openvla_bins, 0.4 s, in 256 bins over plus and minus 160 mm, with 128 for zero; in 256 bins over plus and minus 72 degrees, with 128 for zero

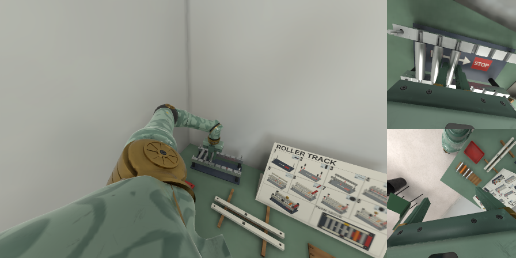R 362 147 -73, 0 85 53, -31 -50 81, 110. L 113 172 790, 0 85 52, 91 21 -35, 19. Base. Head 72 32. Camera 1443, 0 -85 -53

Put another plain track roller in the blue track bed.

128 128 128 128 128 128 255 128 128 128 128 128 128 79 128 128 128 128 128
